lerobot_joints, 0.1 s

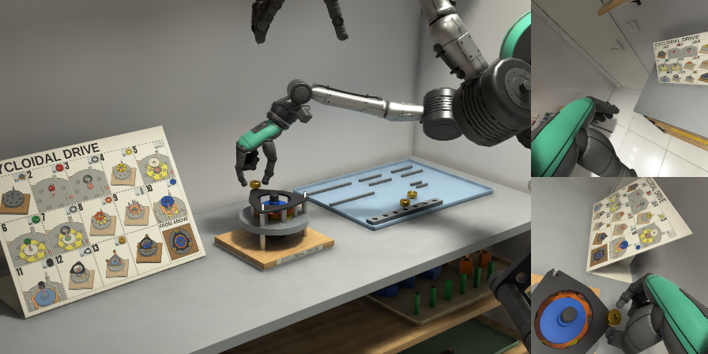R joints 37 40 -16 76 50 -66 -11, 601 -372 938, 1 0 -100, 97 23 1, 19, tips 15 23 124, 15 71 125, 6 43 74, -10 41 64, -22 40 58. L joints 98 27 -38 79 52 -115 30, 540 188 1366, 0 1 -100, -100 0 0, 96, tips 15 12 123, 21 -106 124, 4 -106 125, -13 -107 122, -28 -104 102. Torso joints 328. Base. Camera 624 1385 1572, -2 -94 -34, -100 3 0
{"right_j1.pos": 37.1, "right_j2.pos": 40.5, "right_j3.pos": -16.2, "right_j4.pos": 75.7, "right_j5.pos": 50.3, "right_j6.pos": -66.1, "right_j7.pos": -11.2, "right_grip.pos": 19, "right_thumb_x.pos": 15.3, "right_thumb_y.pos": 23.4, "right_thumb_z.pos": 123.9, "right_index_x.pos": 15.4, "right_index_y.pos": 71.0, "right_index_z.pos": 125.0, "right_middle_x.pos": 6.2, "right_middle_y.pos": 43.1, "right_middle_z.pos": 73.6, "right_ring_x.pos": -9.7, "right_ring_y.pos": 40.5, "right_ring_z.pos": 63.8, "right_little_x.pos": -21.6, "right_little_y.pos": 39.7, "right_little_z.pos": 58.1, "left_j1.pos": 98.0, "left_j2.pos": 26.8, "left_j3.pos": -38.4, "left_j4.pos": 79.2, "left_j5.pos": 51.8, "left_j6.pos": -115.1, "left_j7.pos": 30.2, "left_grip.pos": 100, "left_thumb_x.pos": 15.1, "left_thumb_y.pos": 12.0, "left_thumb_z.pos": 123.1, "left_index_x.pos": 21.1, "left_index_y.pos": -105.7, "left_index_z.pos": 124.2, "left_middle_x.pos": 4.0, "left_middle_y.pos": -106.2, "left_middle_z.pos": 125.3, "left_ring_x.pos": -12.5, "left_ring_y.pos": -106.9, "left_ring_z.pos": 121.5, "left_little_x.pos": -28.1, "left_little_y.pos": -104.4, "left_little_z.pos": 102.2, "t1.pos": 328.1, "forward.pos": 0.0, "left.pos": 0.0, "turn_left.pos": 0.0}

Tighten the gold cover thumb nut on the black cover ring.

{"right_j1.pos": 38.0, "right_j2.pos": 41.0, "right_j3.pos": -16.0, "right_j4.pos": 76.7, "right_j5.pos": 50.5, "right_j6.pos": -67.7, "right_j7.pos": -10.5, "right_grip.pos": 19, "right_thumb_x.pos": 15.7, "right_thumb_y.pos": 23.7, "right_thumb_z.pos": 123.9, "right_index_x.pos": 15.4, "right_index_y.pos": 70.9, "right_index_z.pos": 125.0, "right_middle_x.pos": 6.3, "right_middle_y.pos": 43.4, "right_middle_z.pos": 73.2, "right_ring_x.pos": -9.7, "right_ring_y.pos": 40.6, "right_ring_z.pos": 65.4, "right_little_x.pos": -21.4, "right_little_y.pos": 39.8, "right_little_z.pos": 58.2, "left_j1.pos": 98.0, "left_j2.pos": 26.8, "left_j3.pos": -38.4, "left_j4.pos": 79.3, "left_j5.pos": 51.8, "left_j6.pos": -115.1, "left_j7.pos": 30.2, "left_grip.pos": 100, "left_thumb_x.pos": 15.1, "left_thumb_y.pos": 12.0, "left_thumb_z.pos": 123.1, "left_index_x.pos": 21.1, "left_index_y.pos": -105.7, "left_index_z.pos": 124.2, "left_middle_x.pos": 4.0, "left_middle_y.pos": -106.2, "left_middle_z.pos": 125.3, "left_ring_x.pos": -12.5, "left_ring_y.pos": -106.9, "left_ring_z.pos": 121.5, "left_little_x.pos": -28.1, "left_little_y.pos": -104.4, "left_little_z.pos": 102.2, "t1.pos": 328.1, "forward.pos": 0.0, "left.pos": -0.1, "turn_left.pos": 0.0}
